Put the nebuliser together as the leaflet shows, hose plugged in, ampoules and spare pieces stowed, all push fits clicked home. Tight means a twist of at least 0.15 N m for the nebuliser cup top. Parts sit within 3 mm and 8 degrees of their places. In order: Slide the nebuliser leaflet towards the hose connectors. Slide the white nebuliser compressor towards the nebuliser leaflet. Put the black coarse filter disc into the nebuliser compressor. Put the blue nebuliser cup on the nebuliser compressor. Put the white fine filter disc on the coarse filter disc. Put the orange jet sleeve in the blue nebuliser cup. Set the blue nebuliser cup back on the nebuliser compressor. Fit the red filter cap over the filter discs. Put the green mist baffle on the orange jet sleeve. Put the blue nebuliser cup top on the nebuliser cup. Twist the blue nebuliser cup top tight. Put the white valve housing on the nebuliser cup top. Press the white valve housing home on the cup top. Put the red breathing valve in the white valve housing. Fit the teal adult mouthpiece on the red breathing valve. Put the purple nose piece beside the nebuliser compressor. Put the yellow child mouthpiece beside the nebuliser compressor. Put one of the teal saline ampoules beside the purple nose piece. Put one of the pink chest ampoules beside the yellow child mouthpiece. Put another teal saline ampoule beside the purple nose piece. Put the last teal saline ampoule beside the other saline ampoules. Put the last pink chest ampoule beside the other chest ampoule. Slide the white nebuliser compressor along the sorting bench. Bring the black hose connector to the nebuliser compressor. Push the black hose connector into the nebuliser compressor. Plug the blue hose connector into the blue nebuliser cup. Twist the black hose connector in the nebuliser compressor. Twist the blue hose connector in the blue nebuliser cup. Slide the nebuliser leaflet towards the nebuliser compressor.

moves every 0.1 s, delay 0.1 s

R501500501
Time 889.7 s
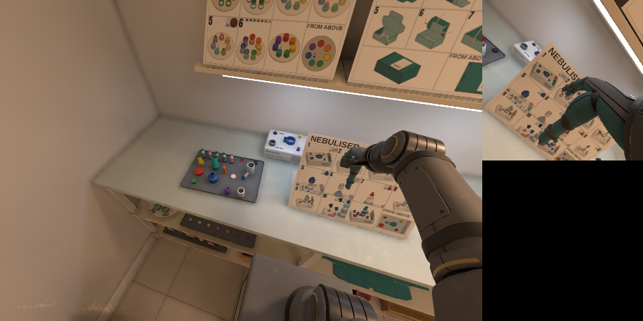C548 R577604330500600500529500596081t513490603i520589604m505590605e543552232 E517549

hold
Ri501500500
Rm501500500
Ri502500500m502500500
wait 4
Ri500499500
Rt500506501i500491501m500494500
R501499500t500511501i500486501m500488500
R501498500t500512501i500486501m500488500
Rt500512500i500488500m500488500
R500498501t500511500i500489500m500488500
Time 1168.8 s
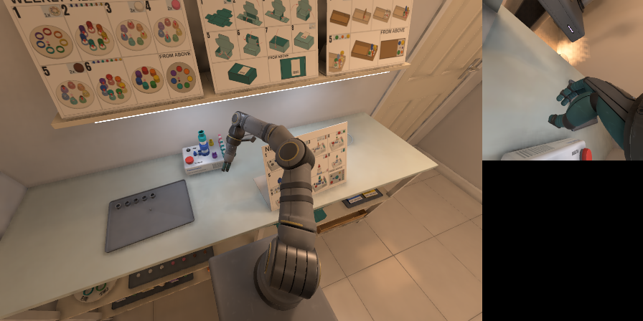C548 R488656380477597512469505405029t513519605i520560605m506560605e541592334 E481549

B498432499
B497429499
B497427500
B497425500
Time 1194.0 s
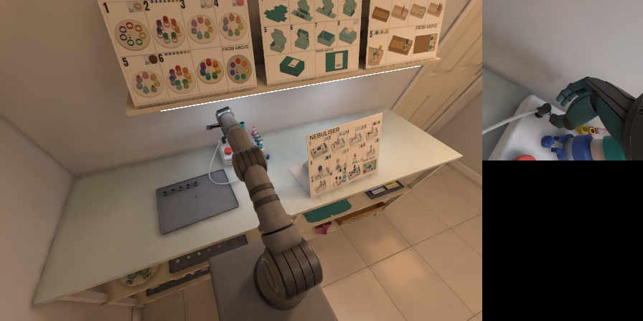C549 R478653433501600500496500600025t512521604i520558605m506557605e504595332 E481549

R496499497500495501500t500503500i500496500m500495500
R495499497500495501500i500496500m500495500
R496499497500495501500t500503500i500496500m500495500
R495499497500495501500i500496500m500495500
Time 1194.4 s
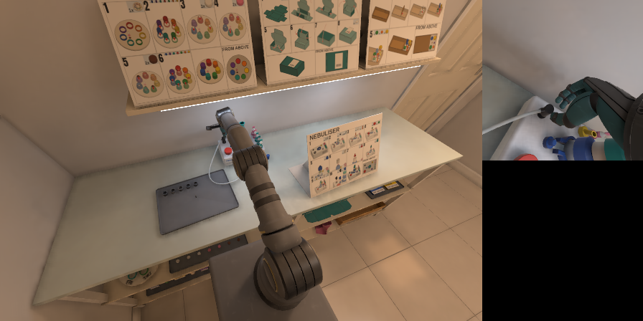C549 R477653432501600500491500600016t513524604i520554605m506552605e505593332 E481549

R496499497500496500500t500503500i500496500
R497500498500497500500t500503500i500496500
R498502498500498500500i500497500
R499504499t500503500
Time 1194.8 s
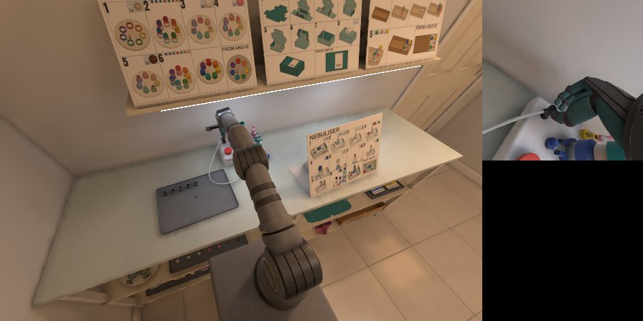C549 R475653431500600500486500599009t513527604i520549605m506548605e505592332 E481549

R500506499t500503500
R501506500t500502500
R501506500t501507498i499496499m499496499
R501506500t502517493i498490496m499492496
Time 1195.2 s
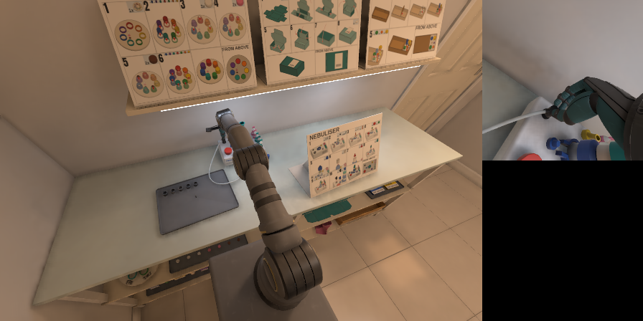C549 R475654431500600500486500599005t513529604i520548605m506547604e505592332 E481549

Rt503525487i497486494m499489494
R502504501t502519490i498490495m500493496
R503503501t501510496i499493498m500497499
R504503501i499493497
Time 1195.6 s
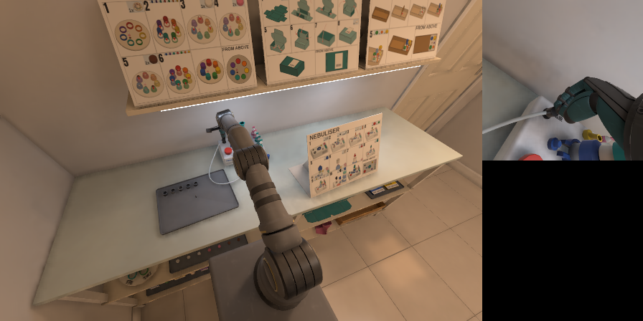C549 R475655431500600500486500599000t514540600i519544604m506540601e505593332 E481549

R503504501t500507498i499494498m499499500
R502506500t500503499i499496498m499501500
R502508500t500500501i499498499m500502501
R502510500t499497501i499499499m500503501
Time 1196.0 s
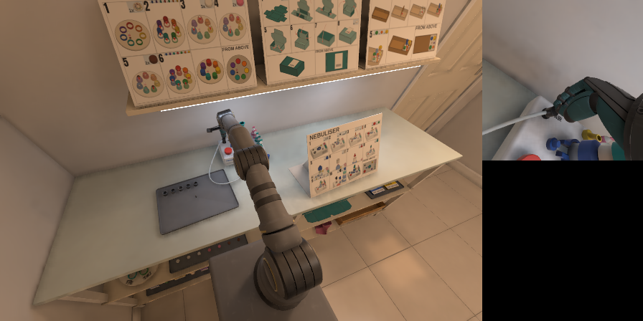C549 R476655432500600501486499599000t514540601i520545605m505542602e505593332 E481549

R502512500t499496502i500499500m500503502
R502514500t499495502
Rt499496502i500496499m500499501
hold
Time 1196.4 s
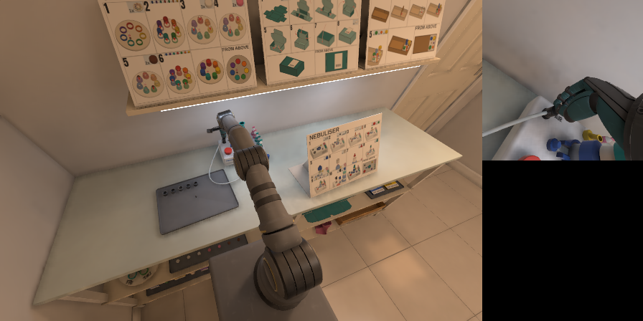C548 R476655432500600501486499599000t514540601i520547605m505543603e505594333 E481549

hold
R502509499
R502506498
R502502498
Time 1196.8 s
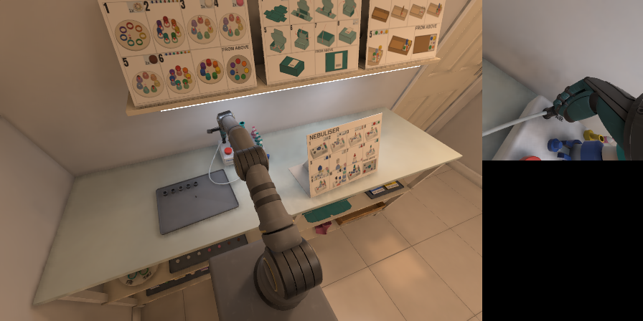C548 R476656432500600501486499599000t514539601i521546605m505542603e505594333 E481549

R502497499t499495502i499497499
R502492499t499494502i499500499m501504501
R501488499t499494502i499500500
R501486500t499495502i500502501m501506502
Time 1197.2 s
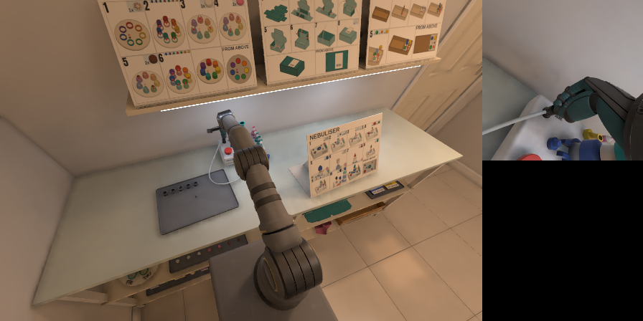C549 R476655431500600500486500599000t514535603i520545604m505543604e505593332 E481549

Ri500502501
R501494500m500502501
hold
hold
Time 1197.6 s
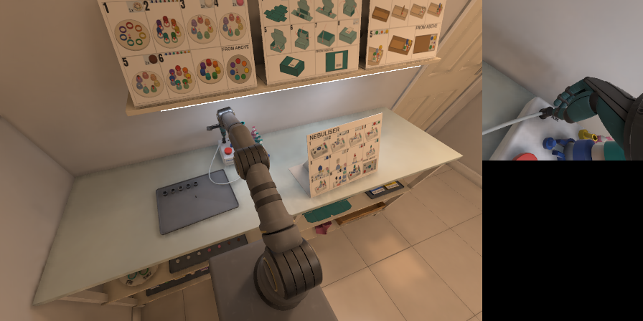C549 R476652431500600500486500599003t513531604i520547605m506548605e506592332 E481549

hold
R503494493t500497500i500503500m500503500
R507490485500499501500t500491500i500509500m500508500
R514488470500498501500t500489500i500511500m500511500
R522491455500496501500
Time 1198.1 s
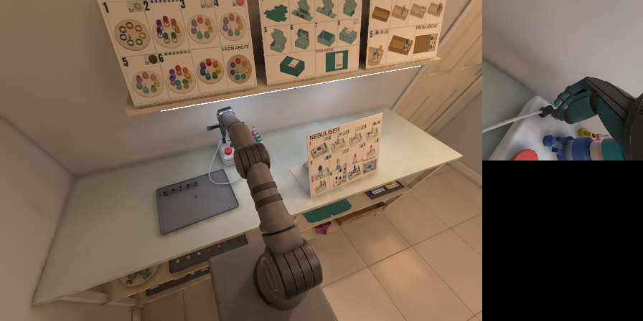C549 R477651430500600500486500599009t513529604i520550605m506550605e506588330 E481549

R530494443499496501500
R536496437499496500500
R540497437499496499500
R544497439
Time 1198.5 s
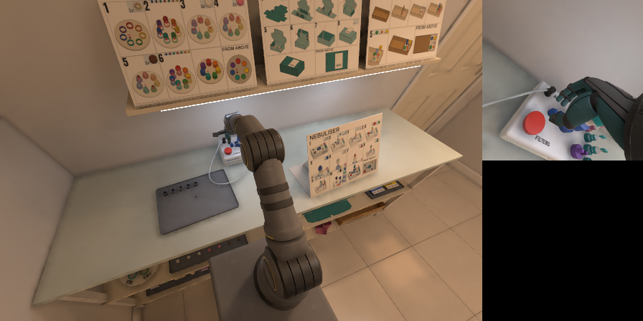C549 R484649415499600500482499598026t513521604i520559605m506559605e511569321 E481549

R550497445500498498500
R555496452
R562496466500501497500
R566497482499504496500
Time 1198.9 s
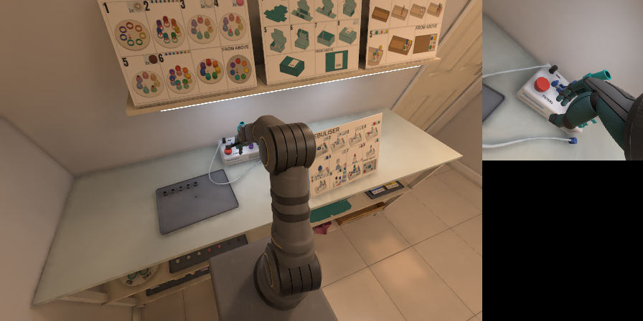C549 R499648397500600501479499598026t513520604i520559605m506559605e520556309 E481549

R567500503499507496500
R564504522499510497500
R557511538500511498500
R549518548500512498500
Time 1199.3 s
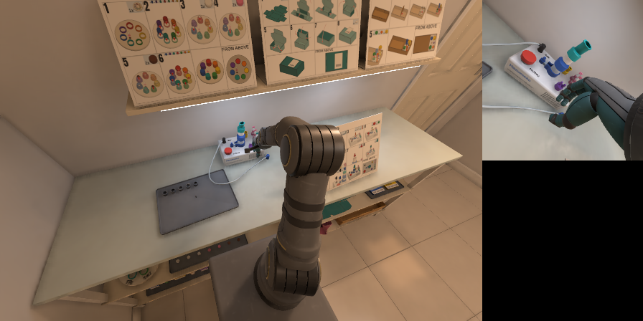C549 R519647395504600501485500599026t513520604i520559605m506559605e529554306 E481549

R540528551500511499500
R530536549500510499500
R521543538
R512544526501505500500
